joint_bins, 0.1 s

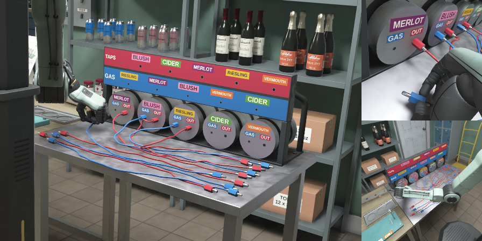R joints -44 22 73 -40 -93 112, 594 294 20, 27 13 -96, 42 -91 0, 2, tips 22 39 129, 25 68 132, 8 52 86, -13 49 76. Torso joints 704. Base. Camera -859 -987 558, 82 51 -25, 54 -84 7

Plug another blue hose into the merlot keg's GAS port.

128 128 128 128 128 128 0 128 129 128 128 127 128 128 128 127 128 128 128 128 128 128 128
